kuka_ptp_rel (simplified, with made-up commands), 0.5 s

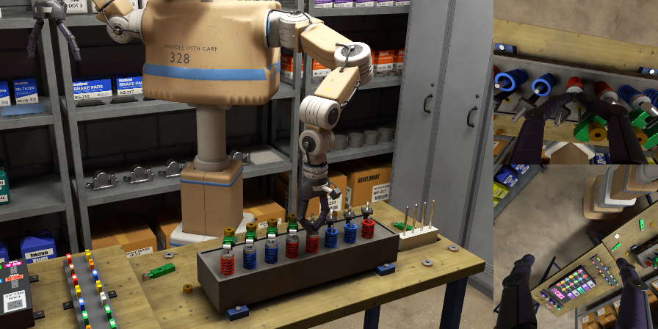R joints -12 146 31 111 -71 53 53, 311 -357 1362, 0 0 -100, 0 100 0, 126, tips 0 -74 146, 0 74 147. L joints 76 46 -104 73 -64 -3 -101, 406 402 967, 1 0 -100, 78 -63 0, 5, tips 0 10 144, 0 -12 144. Torso joints 704. Base. Camera 1574 528 1582, -91 -23 -35, -25 97 0

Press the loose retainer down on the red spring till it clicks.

R: PTP_REL {A1 0.47, A2 -0.33, A3 0.00, A4 0.51, A5 -0.13, A6 -0.05, A7 0.11}
L: PTP_REL {A1 2.52, A2 2.68, A3 0.89, A4 4.57, A5 -2.90, A6 -0.49, A7 1.50}
L: GRIP(12.7)
L: SET_thumb({thumb_x 0.0, thumb_y -0.9, thumb_z -1.8})
L: SET_index({index_x 0.0, index_y 0.0, index_z -1.7})
